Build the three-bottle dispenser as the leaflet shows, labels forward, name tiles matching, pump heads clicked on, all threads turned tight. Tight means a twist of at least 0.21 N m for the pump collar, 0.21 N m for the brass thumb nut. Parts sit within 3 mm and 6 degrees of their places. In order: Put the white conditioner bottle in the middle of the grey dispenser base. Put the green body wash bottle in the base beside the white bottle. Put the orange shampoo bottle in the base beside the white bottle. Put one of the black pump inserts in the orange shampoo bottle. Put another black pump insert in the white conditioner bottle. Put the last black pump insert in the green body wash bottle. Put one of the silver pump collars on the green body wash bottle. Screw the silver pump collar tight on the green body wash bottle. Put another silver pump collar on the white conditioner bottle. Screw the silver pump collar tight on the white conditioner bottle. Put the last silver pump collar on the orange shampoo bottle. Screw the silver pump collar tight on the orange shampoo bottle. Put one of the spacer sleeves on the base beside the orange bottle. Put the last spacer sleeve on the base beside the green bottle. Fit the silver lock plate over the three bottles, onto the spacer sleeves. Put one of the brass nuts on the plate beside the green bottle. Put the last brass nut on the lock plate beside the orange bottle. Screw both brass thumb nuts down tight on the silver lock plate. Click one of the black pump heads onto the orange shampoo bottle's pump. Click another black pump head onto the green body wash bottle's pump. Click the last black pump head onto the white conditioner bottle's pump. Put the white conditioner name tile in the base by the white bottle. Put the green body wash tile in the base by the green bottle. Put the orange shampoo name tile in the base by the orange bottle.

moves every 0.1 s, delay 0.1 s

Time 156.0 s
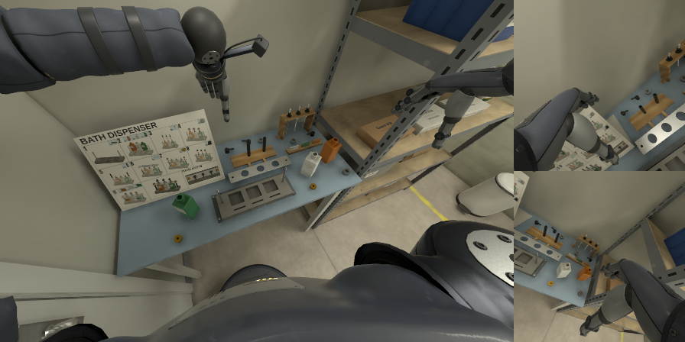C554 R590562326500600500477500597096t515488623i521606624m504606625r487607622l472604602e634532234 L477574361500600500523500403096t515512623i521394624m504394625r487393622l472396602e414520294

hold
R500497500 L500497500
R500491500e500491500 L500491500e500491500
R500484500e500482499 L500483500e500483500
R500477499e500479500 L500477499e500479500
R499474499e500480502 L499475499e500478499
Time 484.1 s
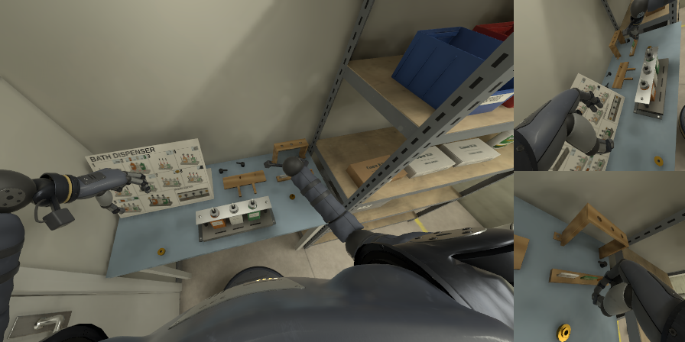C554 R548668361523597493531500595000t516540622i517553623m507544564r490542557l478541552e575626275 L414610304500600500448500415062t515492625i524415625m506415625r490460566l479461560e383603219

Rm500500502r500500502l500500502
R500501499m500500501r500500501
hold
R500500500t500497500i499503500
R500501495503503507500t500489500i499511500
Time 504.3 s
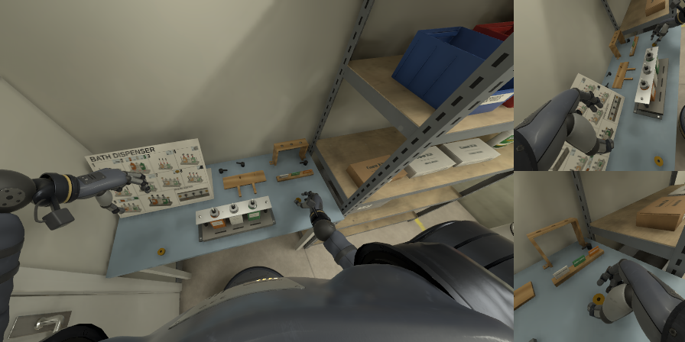C554 R552679338449569552572500570022t515521624i516573625m506543574r490540566l479539560e589621226 L414610304500600500448500415062t515492625i524415625m506415625r490460566l479461560e383603219

Rt499492502i501510502m500501512
Rt499481501i502518501m499513533
Rt500473499i505525499m498544547
Rt500475497i506521498m500558538
Ri506514498m501545518
Rt500493498i504507498m502525502
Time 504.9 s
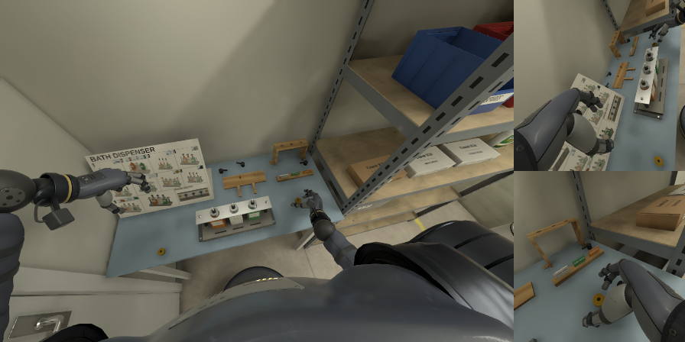C554 R552679338449569552572500570079t515495625i520599626m504579623r490540566l479539560e589621226 L414610304500600500448500415062t515492625i524415625m506415625r490460566l479461560e383603219

Rm501511499
hold
hold
Ri500503499
hold
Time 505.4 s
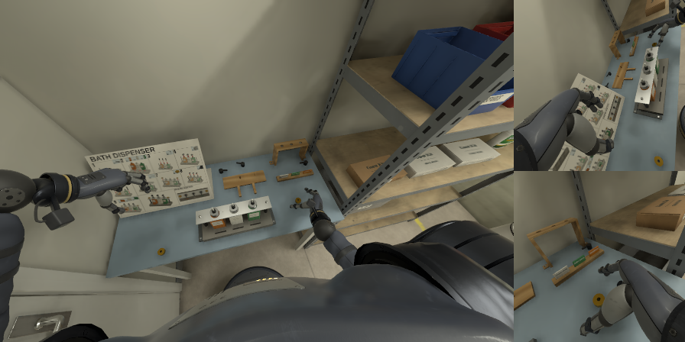C554 R552679338449569552572500570096t515488623i524603625m506606625r490540566l479539560e589621226 L414610304500600500448500415062t515492625i524415625m506415625r490460566l479461560e383603219

hold
hold
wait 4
R500497502495492494500t500504501i500498501m500498500
R499495504490484488500t500515501i500490501m500489500e553480541
R500496504488482485500t500517501i500488501m500487500e552475549
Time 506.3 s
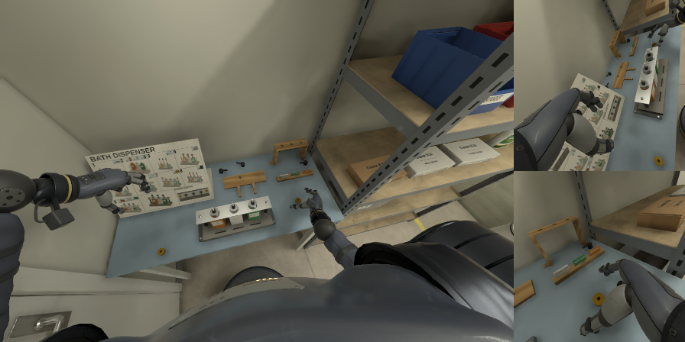C554 R552679338449572548568499573096t515489623i524605625m506606625r490540566l479539560e594620229 L414610304500600500448500415062t515492625i524415625m506415625r490460566l479461560e383603219

R500496503488482484500t500514500i500488500m500487500
R499496503489481483500t500513500i500490499m500487500
R497495502491481482500t500515500i500489500m500488500
R497495502493482482500t500509500i500488500m500488500
R497495502494482482500t500505500i500488500m500488500
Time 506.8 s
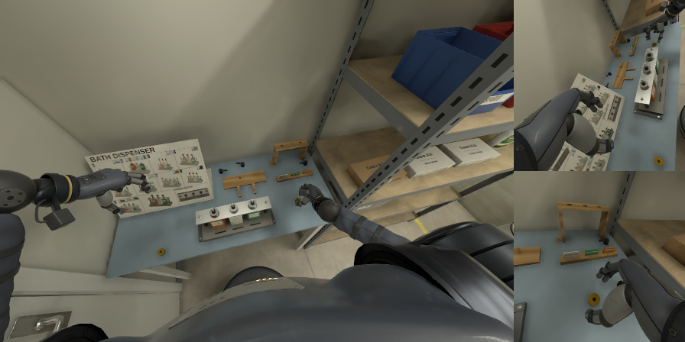C554 R551678338464592516539499592059t515512624i523586625m506586625r490540566l479539560e613608253 L414610304500600500448500415062t515492625i524415625m506415625r490460566l479461560e383603219

R497497502494482481500t500502500i500495500m500495500
R497499502496482482500t500502500i500495500m500495500
R498503501498485485500t500503500
R498507500499490489500t500503500m500497500
R498506500499495494500t501515497i499492498m500492498r500500498l500501498
